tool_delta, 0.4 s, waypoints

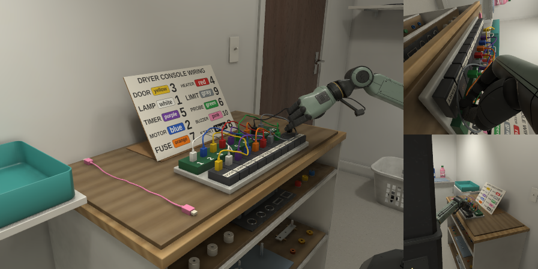R 306 335 1082, -54 70 47, -70 -6 -71, 2, tips 16 42 148, 21 71 150, 8 54 76, -13 52 67. Base. Camera 1267, 0 32 95, 100 0 0

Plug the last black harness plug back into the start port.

R509496506494494507498t507533486i507466484m500500500r500500500
